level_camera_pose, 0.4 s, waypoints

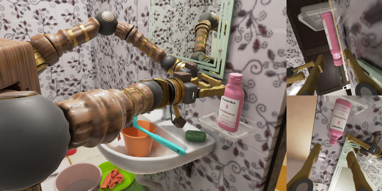R 179 191 559, 82 10 57, -57 1 82, 75. L 240 234 695, 64 21 -74, 76 1 65, 55. Camera 1182, 0 36 93, 100 0 0
R545548390582510557443501582075 L560558424564521426576501565055

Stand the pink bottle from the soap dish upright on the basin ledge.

R546548390581506558442502581075 L561559423564517425576500564055
